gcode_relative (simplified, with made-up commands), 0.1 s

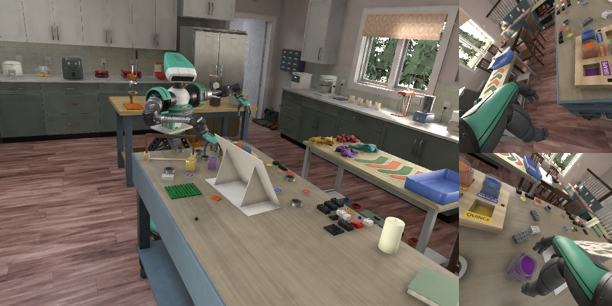R 620 -355 98, -1 0 -100, 91 42 0, 74, tips 15 2 125, 24 91 126, 7 91 125, -10 40 66, -21 39 59. L 441 272 193, -1 0 -100, -100 0 1, 65, tips 15 -7 124, 24 -86 126, 6 -87 125, -10 -41 66, -21 -39 60. Base. Camera 1651 -1833 770, -49 80 -34, 83 55 8

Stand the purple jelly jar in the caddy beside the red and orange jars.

T1 G91 G1 X-0.3 Y-0.2 Z-9.5 A0.0 B0.0 C0.0 S73.8
T2 G91 G1 X0.0 Y0.0 Z0.0 A0.0 B0.0 C0.0 S65.3
